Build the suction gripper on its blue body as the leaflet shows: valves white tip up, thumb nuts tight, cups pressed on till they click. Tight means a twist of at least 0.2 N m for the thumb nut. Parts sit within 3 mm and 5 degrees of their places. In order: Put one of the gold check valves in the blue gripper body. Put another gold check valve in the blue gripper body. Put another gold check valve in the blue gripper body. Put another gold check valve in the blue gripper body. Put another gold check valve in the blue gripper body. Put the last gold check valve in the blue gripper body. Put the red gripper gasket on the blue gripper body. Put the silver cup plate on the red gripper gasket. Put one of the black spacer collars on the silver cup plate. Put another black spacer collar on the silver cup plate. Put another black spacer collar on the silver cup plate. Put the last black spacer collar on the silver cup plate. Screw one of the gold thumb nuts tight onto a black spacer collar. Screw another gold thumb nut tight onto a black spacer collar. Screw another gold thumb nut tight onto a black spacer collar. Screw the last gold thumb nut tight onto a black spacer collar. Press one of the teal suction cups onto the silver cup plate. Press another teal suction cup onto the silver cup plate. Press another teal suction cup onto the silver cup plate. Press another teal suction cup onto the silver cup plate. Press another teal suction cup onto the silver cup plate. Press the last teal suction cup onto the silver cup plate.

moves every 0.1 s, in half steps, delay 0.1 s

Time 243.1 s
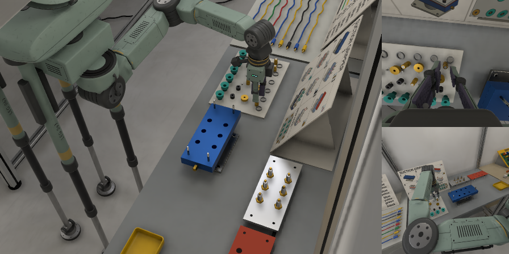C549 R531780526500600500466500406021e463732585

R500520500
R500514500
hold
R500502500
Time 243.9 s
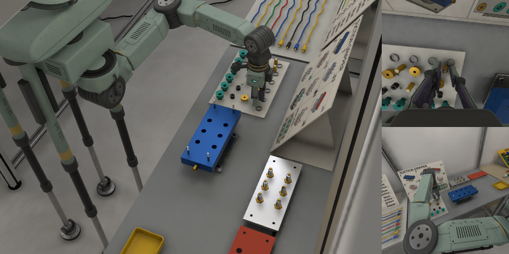C549 R531784526500600500466500406014e463733585

hold
hold
hold
hold
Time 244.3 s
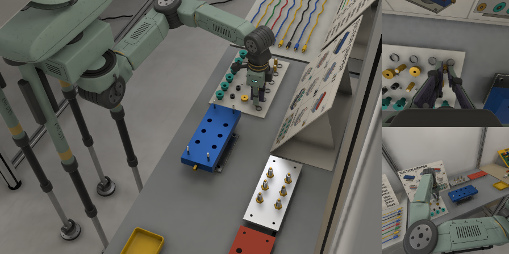C549 R531784526500600500466500406009e463733585

hold
hold
R500484500
R499466499
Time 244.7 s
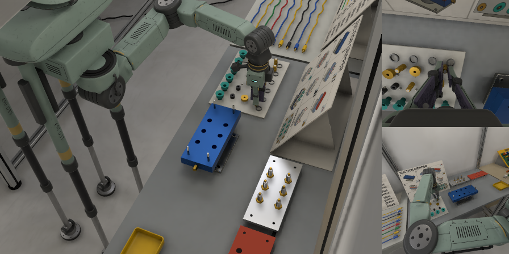C549 R531783526500600500466500406009e463733585

R495446491
R487430480
R475424461
R463426445e504452480
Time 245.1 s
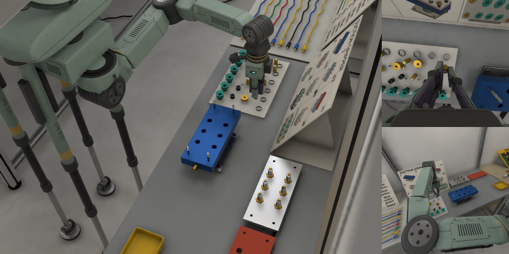C549 R528769522500600500466500406009e463726583

R458428436e505450476
R455436433e508456473
R450452424e513464472
R446470417e517468468
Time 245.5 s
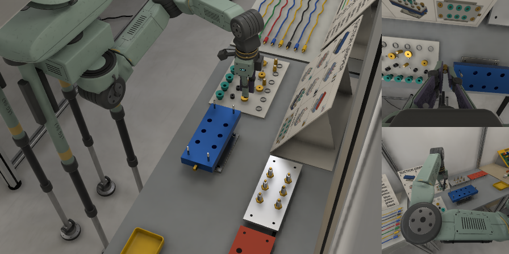C549 R518756507500600501466501406009e465716577

R443488414e520474468
R442502412e521480467
R442514412e526484463
R446520414e530490462
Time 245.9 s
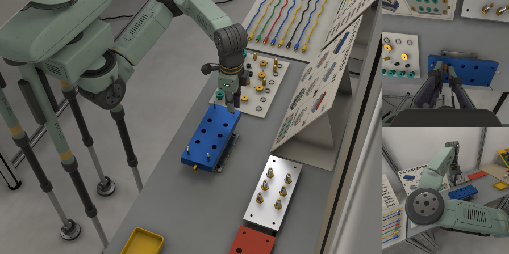C549 R505755488500600501466501406009e470710569

R450520424e541514462
R455520433e544522462
R467522449
R476524462
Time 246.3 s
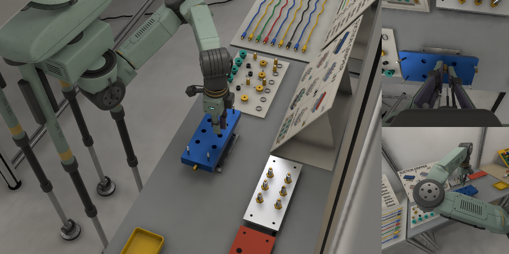C549 R495760474500600501466501406009e478712561

R485522478
R495518491
R499512499
hold
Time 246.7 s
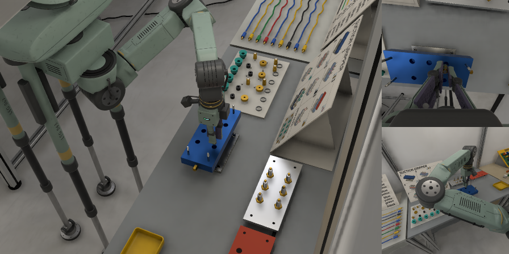C549 R494764471500600500466500406009e479713559

hold
R500500500
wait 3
R500506497
R500512497
R499514499
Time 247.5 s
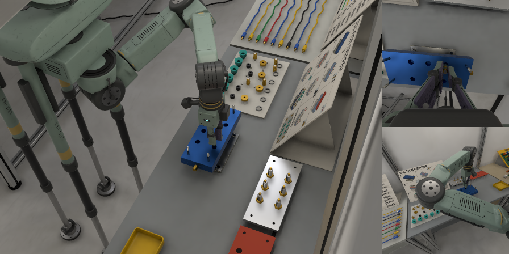C549 R493765470500600500466500406009e480714559

R500514500
R500516500
R500516500
R500516500
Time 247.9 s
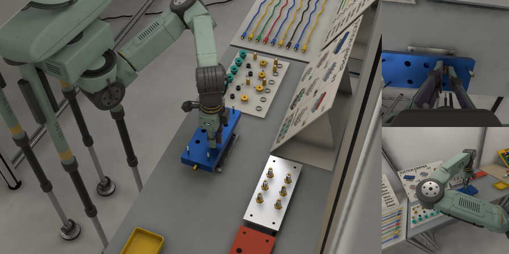C549 R493769470500600500466500406009e480715559

R500514500
hold
R500502500
hold
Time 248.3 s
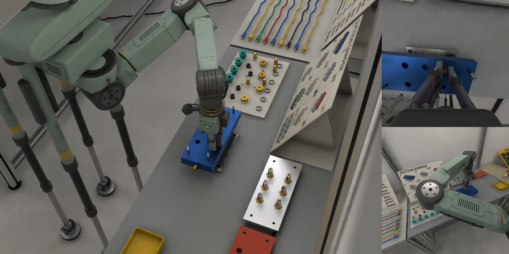C549 R493770470500600500466500406009e481716559

hold
R500500500500500500514
R500500500500500500512
hold
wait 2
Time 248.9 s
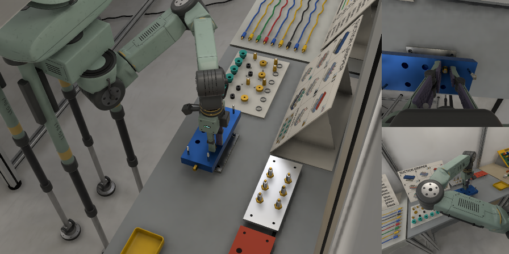C549 R493770470500600500466500406021e481716559

hold
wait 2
R500484500
R501468504
R510456526500498500500
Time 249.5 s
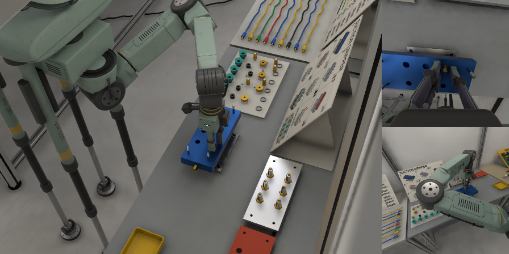C549 R493767470500600500466500406021e480715559

R520454552500496500500
R531464575500496500500
R536478592500494500500e453510562
R539486599500494500500e449514563
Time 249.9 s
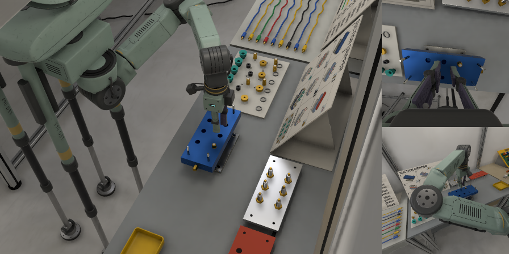C549 R500759486500600500470500405021e472716570

R538488598500494500500e452518555
R539496599503494500500e455520549
R539502602503494500500e455520546
R538512598500494500500e457522542
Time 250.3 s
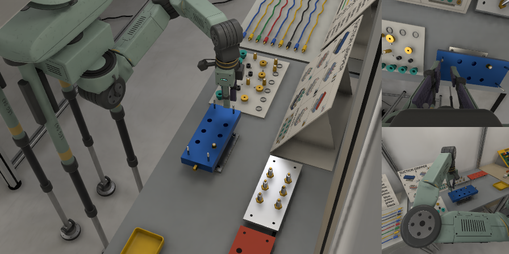C549 R508758507500600500474500404021e462720582

R537524596501494499500e449502536
R538534595501494499500e452500530
R537538594501494499500e463518528
R537542591500494500500e473530524
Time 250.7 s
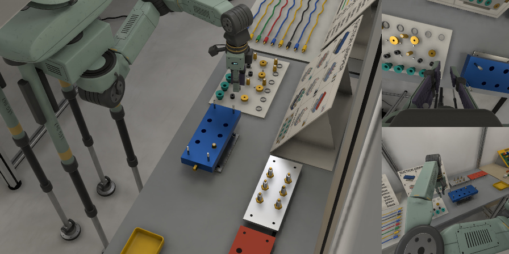C549 R516765528500600499478499402021e452723589

R536542589501494499500
R533538584501494499500
R528532572501496499500
R523530558
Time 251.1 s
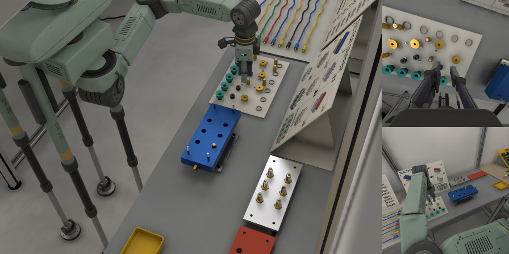C549 R523773546500600499482499402021e448729593

R518528543503498500500
R512524525
R504520510
R500512503
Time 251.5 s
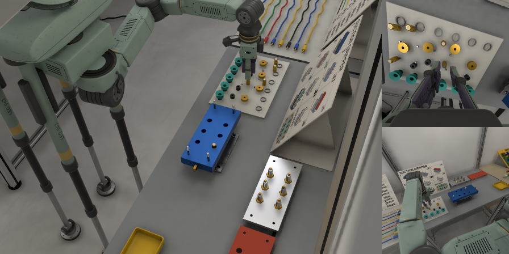C549 R526778552500600500483500401021e447732594

R500504500
hold
hold
hold
R500512500
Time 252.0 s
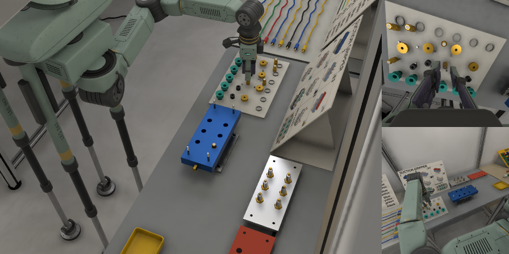C549 R526779552500600501483501401021e447732594

R500526500
R500528500
R500522500
R500512500
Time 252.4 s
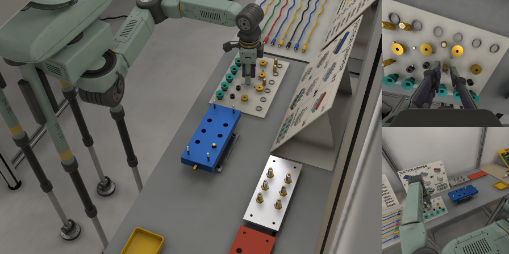C549 R526784552500600501483501401021e447735595

R500504500
hold
R500498500499500499478
hold
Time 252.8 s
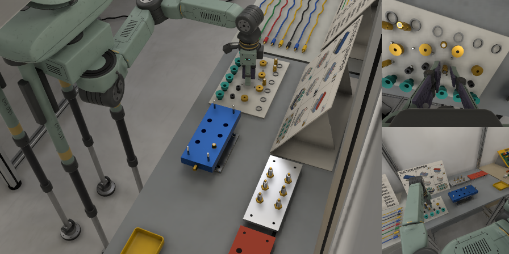C549 R526784552500600500483500401021e447735595

R500500500
hold
hold
hold
